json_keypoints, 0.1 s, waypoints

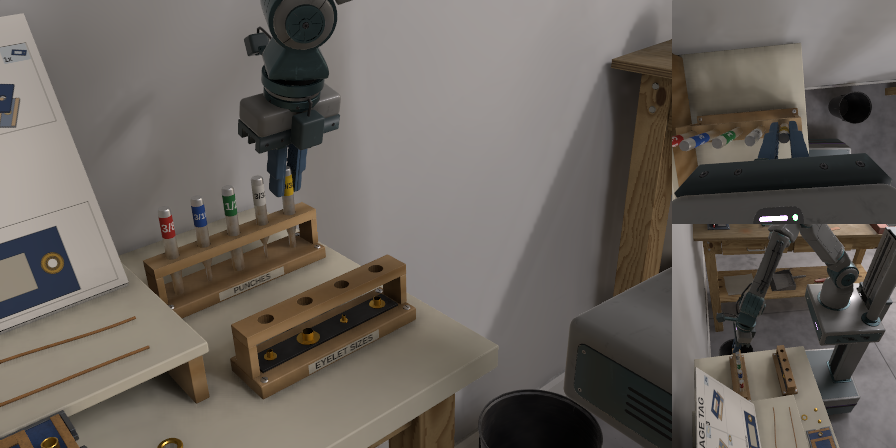R 547 290 104, 28 2 -96, 7 -100 0, 14. Camera -175 662 448, 76 -47 -45, -55 -83 -6
{"arm": {"points": [513.9, 287.9, 219.7, 546.1, 306.7, 104.4, 548.5, 272.9, 104.5]}}

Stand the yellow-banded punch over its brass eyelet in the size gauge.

{"arm": {"points": [512.9, 287.5, 219.4, 546.2, 299.6, 104.3, 547.6, 279.6, 104.4]}}
